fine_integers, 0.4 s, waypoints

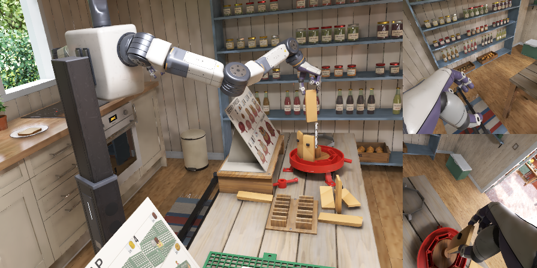R 673 -540 361, 0 1 -100, 78 -63 0, 27, tips 15 17 125, 15 74 125, 6 44 67, -10 41 60, -21 40 54. L 521 317 421, 20 -46 -86, -97 -20 -12, 53, tips 15 -13 124, 24 -81 126, 7 -81 125, -10 -40 66, -21 -39 60. Base. Camera -675 -1285 744, 64 69 -34, 71 -70 -11
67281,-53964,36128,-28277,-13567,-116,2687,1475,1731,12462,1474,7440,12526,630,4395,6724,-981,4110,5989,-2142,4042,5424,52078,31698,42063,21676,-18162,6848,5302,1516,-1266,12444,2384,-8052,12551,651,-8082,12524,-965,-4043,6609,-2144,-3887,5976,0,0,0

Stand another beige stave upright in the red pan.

68205,-53243,25193,-28552,-13000,-126,1194,1468,2339,12414,1528,6897,12450,628,4395,6715,-995,4134,6005,-2106,4042,5426,51993,31651,42076,21674,-18165,6857,5313,1442,-1251,12439,2382,-8069,12552,646,-8125,12516,-969,-4054,6558,-2164,-3885,5940,4,7,-1
